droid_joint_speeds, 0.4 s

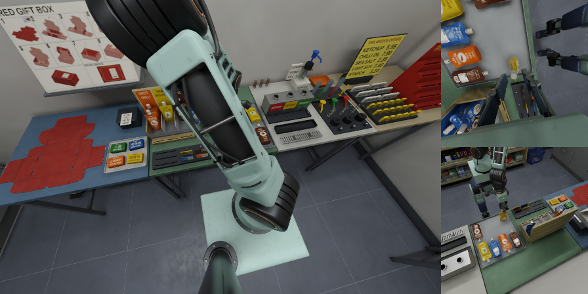R joints -48 36 -56 126 -133 -42 46, 410 4 168, 0 0 -100, -100 -5 0, 40. Torso joints 439. Base. Camera -15 121 758, 49 -10 -87, -20 -98 0

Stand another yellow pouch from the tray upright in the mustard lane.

[0.29, 0.24, 0.37, 0.00, 0.39, 0.24, -0.31, 0.71, 0.000, 0.000, 0.000, 0.000]
